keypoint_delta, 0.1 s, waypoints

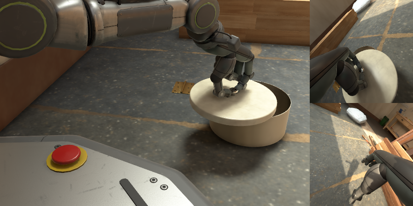R 661 202 12, 0 100 0, 86 0 52, 114, tips 18 -13 147, 25 124 148, 5 125 149, -15 125 145, -33 123 122. L 172 398 701, 0 100 -1, -80 0 -60, 7, tips 21 -37 128, 22 -69 130, 8 -53 75, -12 -51 67, -26 -50 61. Camera 520, -1 51 86, 100 2 0

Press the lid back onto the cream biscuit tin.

R500500500500501500500500500 L547500543507500505493500501t500494497i502508496m500500501r500500500l501501500
